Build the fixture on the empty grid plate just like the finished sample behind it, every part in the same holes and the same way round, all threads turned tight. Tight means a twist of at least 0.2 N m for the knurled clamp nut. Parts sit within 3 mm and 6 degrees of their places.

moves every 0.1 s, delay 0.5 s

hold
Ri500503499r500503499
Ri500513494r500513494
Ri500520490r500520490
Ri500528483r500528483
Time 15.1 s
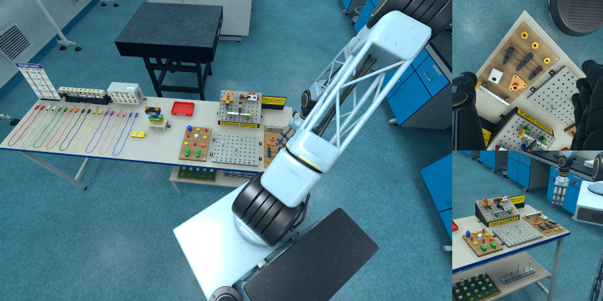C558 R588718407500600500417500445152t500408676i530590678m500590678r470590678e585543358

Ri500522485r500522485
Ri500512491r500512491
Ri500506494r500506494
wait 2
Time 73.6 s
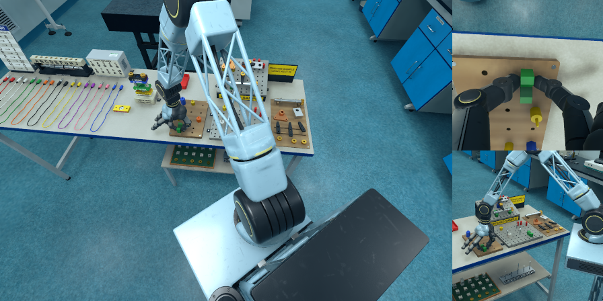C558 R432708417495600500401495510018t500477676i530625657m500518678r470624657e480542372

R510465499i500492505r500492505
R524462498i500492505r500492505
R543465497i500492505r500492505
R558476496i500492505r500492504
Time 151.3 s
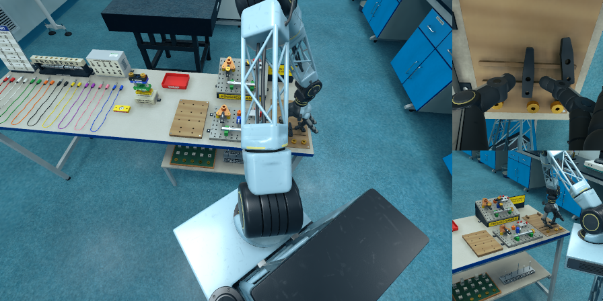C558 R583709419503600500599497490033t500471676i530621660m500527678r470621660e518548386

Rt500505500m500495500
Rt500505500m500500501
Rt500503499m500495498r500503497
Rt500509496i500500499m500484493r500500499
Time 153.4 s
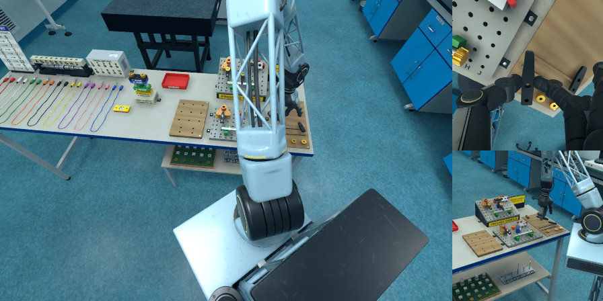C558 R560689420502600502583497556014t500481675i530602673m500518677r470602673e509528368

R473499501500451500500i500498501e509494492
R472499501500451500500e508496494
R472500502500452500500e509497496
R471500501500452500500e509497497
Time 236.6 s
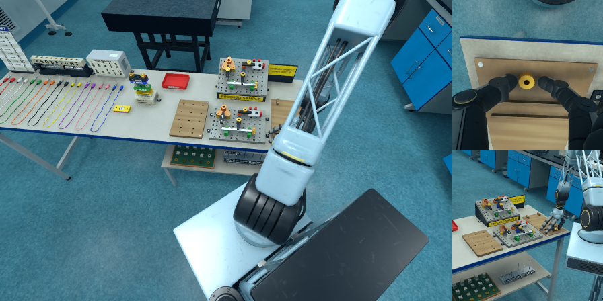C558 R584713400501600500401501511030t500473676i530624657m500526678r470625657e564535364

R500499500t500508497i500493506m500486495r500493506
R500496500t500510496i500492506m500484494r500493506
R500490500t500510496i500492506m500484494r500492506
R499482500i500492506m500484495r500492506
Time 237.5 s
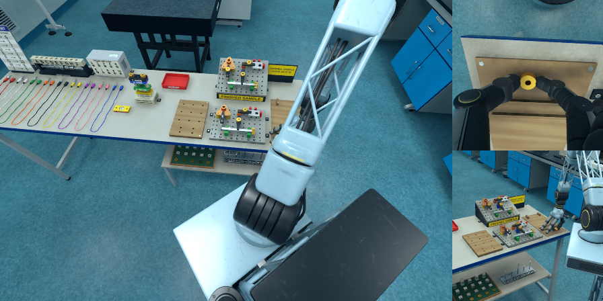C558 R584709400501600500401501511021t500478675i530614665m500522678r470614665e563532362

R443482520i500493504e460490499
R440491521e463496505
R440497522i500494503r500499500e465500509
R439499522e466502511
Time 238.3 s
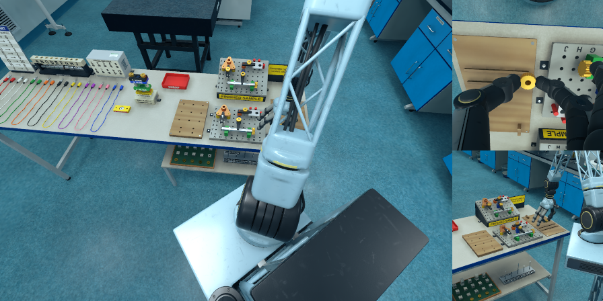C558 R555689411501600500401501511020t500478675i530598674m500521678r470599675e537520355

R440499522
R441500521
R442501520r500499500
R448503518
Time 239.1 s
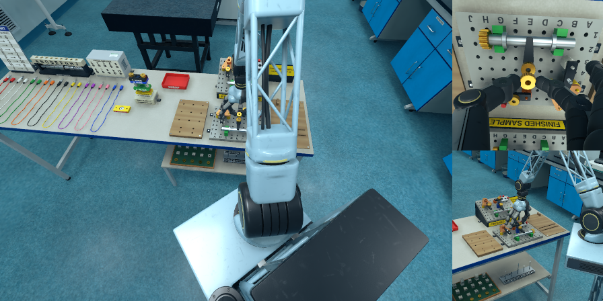C558 R503690429501600500401501511020t500478675i530595676m500521678r470595676e509525363

hold
hold
hold
hold
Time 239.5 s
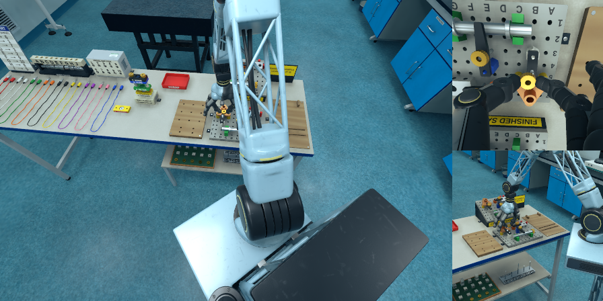C558 R491694433501600500401501511020t500478675i530595676m500521678r470595676e502530368

R501500500501500501500
R502500500502500502500
R503501499501500503500
R502503499
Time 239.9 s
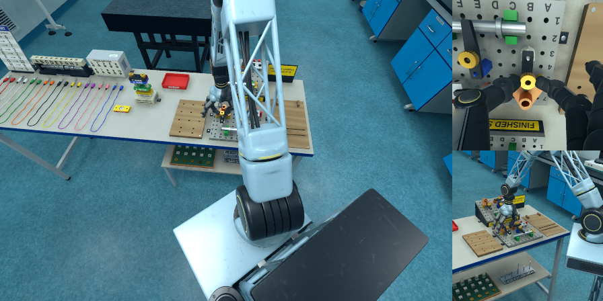C558 R490695434500600500401500511020t500478675i530595676m500521678r470595676e502531369

R500505500
R499505500
R500504500
R501503500
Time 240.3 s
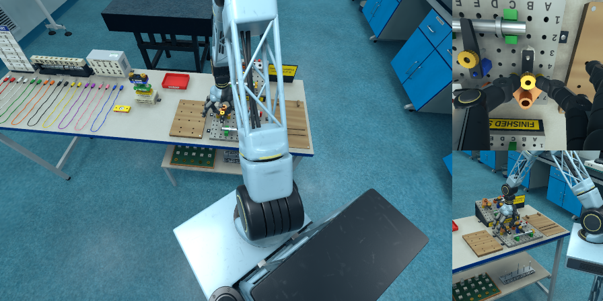C558 R491695434498600501401498511020t500478675i530595676m500521678r470595676e504530369

R501503500
hold
hold
Rt500507498m500488496
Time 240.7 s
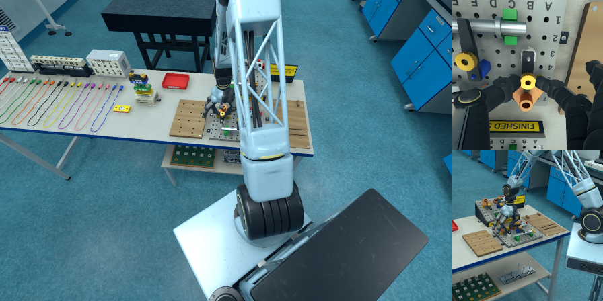C558 R491697434497600501401497511020t500478675i530595676m500521678r470595676e505531370

R500501500t500502500m500496499
Rt500499500m500500501
R502501500m500501500
R508502499500500498500t500499500
R513502501499500497500t500499500m500500499
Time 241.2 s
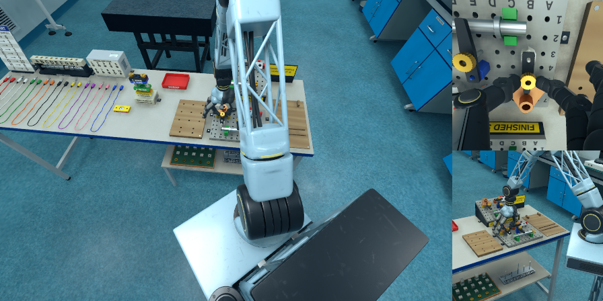C558 R491698434497600501401497511022t500477675i530595676m500523678r470595676e505532370

R513500513t500497500m500500499
R508499525t500496500
R490500524m500492498e489510508
R470500511i500504498r500504498
R469500489t500498500i500515492m500499500r500515492
R485502474i500517491m500501500r500517491
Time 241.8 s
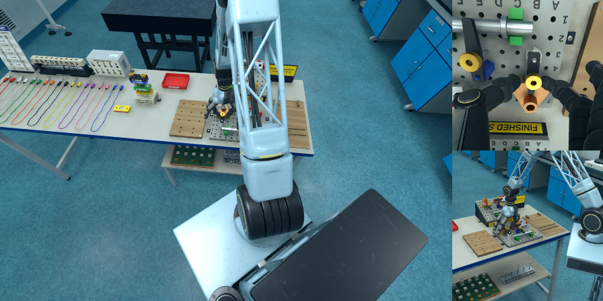C558 R495698437500600501401500511033t500476675i530595676m500532679r470595676e505532372

R498501468t500498501i500520487m500502501r500520487
R498500464t500502500i500513491r500513491
R509497476t500506499i500509494r500509494
R527499490t500507499i500504497r500504497
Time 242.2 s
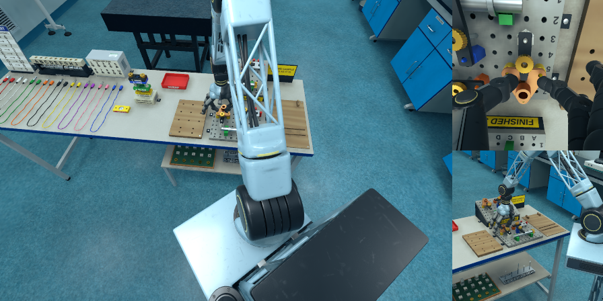C558 R487698439500600501401500511030t500472676i530603672m500525677r470603672e500535373

R530501508t500503499i500502498r500502498
R515502520t500501500i500502498r500503498
R504501531t500499500
R503499536t500499500i500509492m500493498
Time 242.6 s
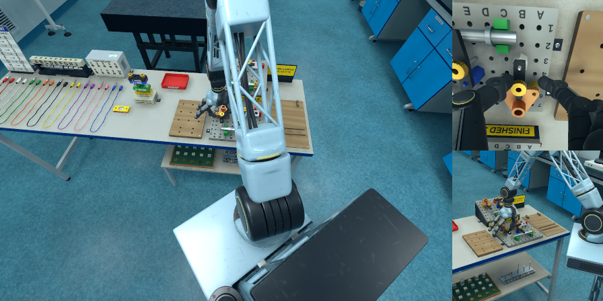C558 R488698429500600501401500510035t500469676i530619661m500527678r470619661e500530368

R489499527i500505496m500491498
R470499511i500505496m500495499
R469501489m500499500r500501499
R484502473i500501499m500501500
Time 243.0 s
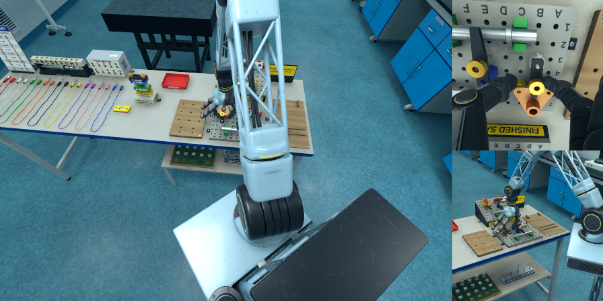C558 R495698436500600500401500511038t500472676i530619662m500533679r470623658e505532371

R497500467i500501499
R498499466i500502498
R510498478t500507498
R527500491t500508498
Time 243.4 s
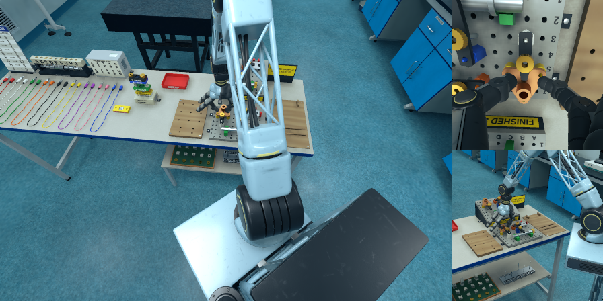C558 R487698439500600500401500511033t500470676i530624658m500526678r470624658e501535373

R530501507t500503499
R515502520
R504501531t500499501e500512513
R503499536m500493499
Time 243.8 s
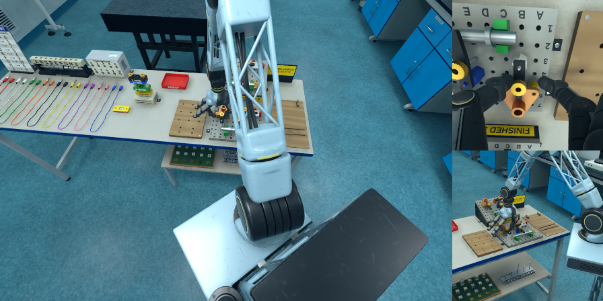C558 R490698429500600501401500511034t500470676i530623659m500527678r470624657e501530368

R489498527m500491499
R471499511m500495499
R470501488m500499500
R484503473m500501500
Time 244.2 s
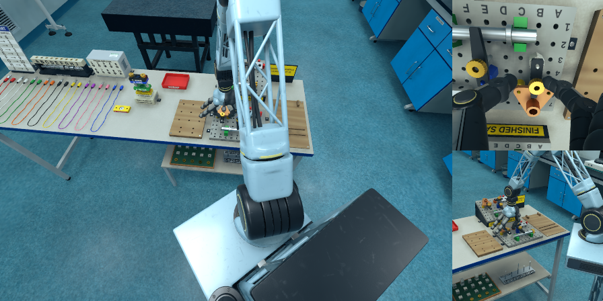C558 R495698437500600500401500511038t500471676i530623659m500533679r470624657e505532371

R497500467
R498499467t500504499
R510498477t500507498
R527499491t500508498
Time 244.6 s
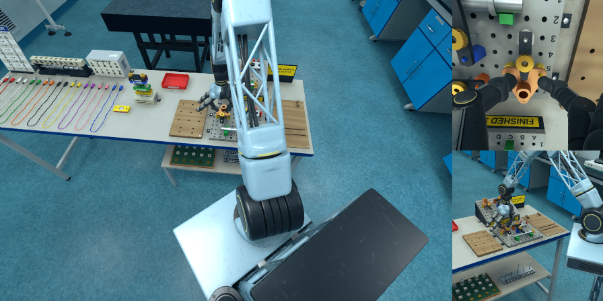C558 R487698440500600500401500511032t500471676i530623659m500526678r470624657e500535373

R530501507t500503499
R515502521
R504501531t500499500
R502500536m500493499
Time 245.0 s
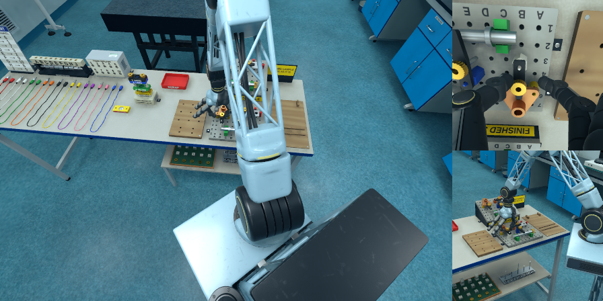C558 R490698428500600501401500511034t500470676i530623659m500527678r470624657e501530368

R489499526m500491499
R471499510m500495499
R470501489m500499500
R484502474m500501500
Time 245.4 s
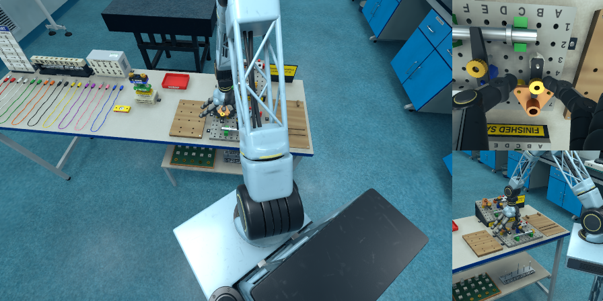C558 R495698435500600500401500510039t500472675i530623659m500534679r470624657e506532371

R496500468
R498499466
R510499477t500508499
R527499491t500508499
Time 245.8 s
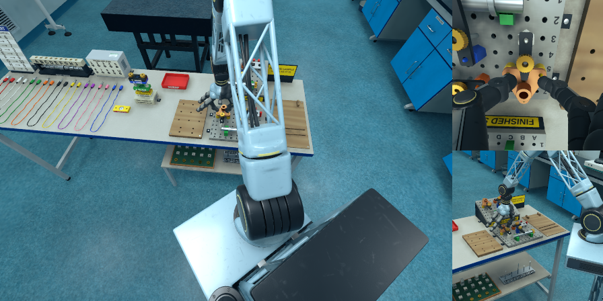C558 R487698439500600501401500511033t500470676i530623659m500526678r470624657e501535373

R529501507t500503500
R515502520e506508511
R504501531t500499500
R503499536m500493499
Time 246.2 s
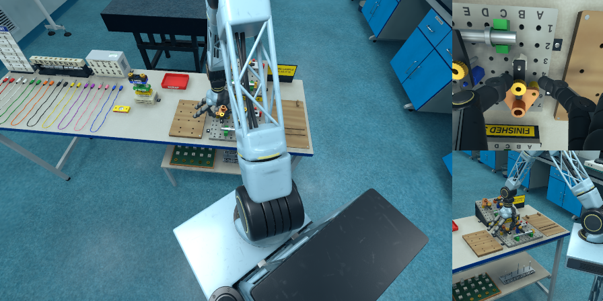C558 R490698429500600501401500511034t500470676i530623659m500527678r470624657e501530368

R490499527m500491499
R471499510m500496499
R469501488m500499500
R484502473m500501500
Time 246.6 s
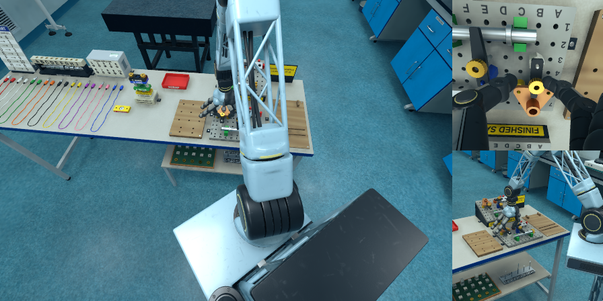C558 R495698435500600500401500510039t500472676i530623659m500534679r470624657e505532371

R497500468
R498499466
R510499477t500507498
R528500491t500508498
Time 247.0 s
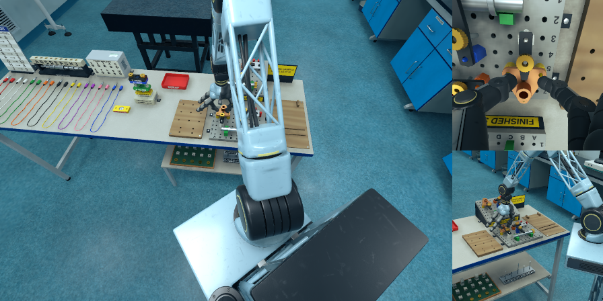C558 R487698439500600501401500511034t500469676i530623659m500526678r470624657e501535373

R530501508t500503499
R515502520
R503501531t500499501
R505499536m500493499
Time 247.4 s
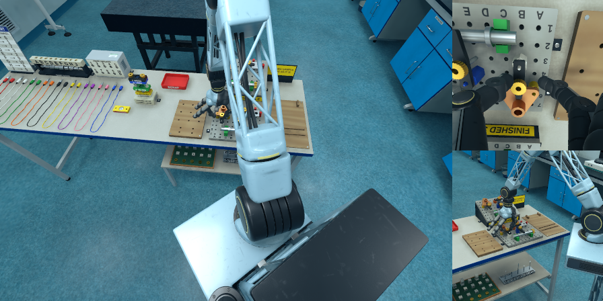C558 R488698429500600501401500511035t500469676i530623659m500527678r470624657e501530368

R507498525m500491498
R503499509m500495499
R498500500m500499500
hold
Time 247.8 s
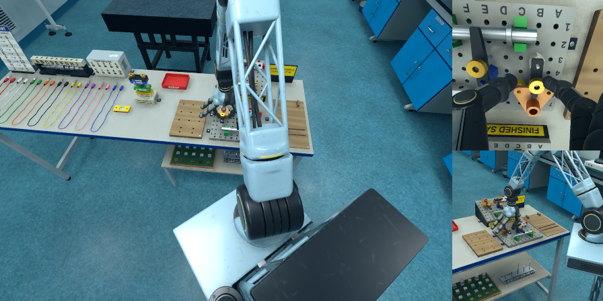C558 R495698435500600500401500510039t500472675i530623659m500534679r470624657e506532372

hold
R482499501m500501500
R466499500
R468500488
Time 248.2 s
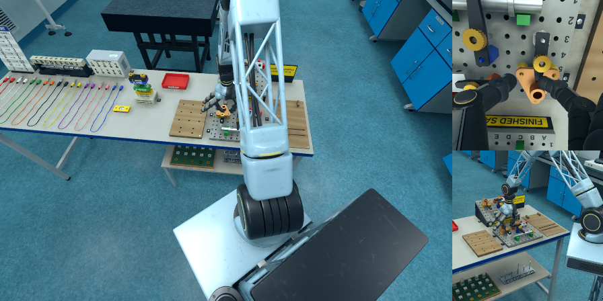C558 R496698441500600500401500511032t500471676i530623659m500526678r470624657e506535374

R485502473
R497500467
R498499466
R510498478t500509498
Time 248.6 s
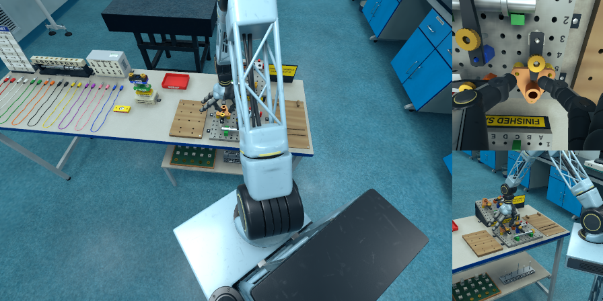C558 R489698441500600500401500511033t500471676i530623659m500527678r470624657e502535373

R528499491t500509498e514494497
R530502507t500504499e514502505
R515503520t500500499
R504501531t500499500
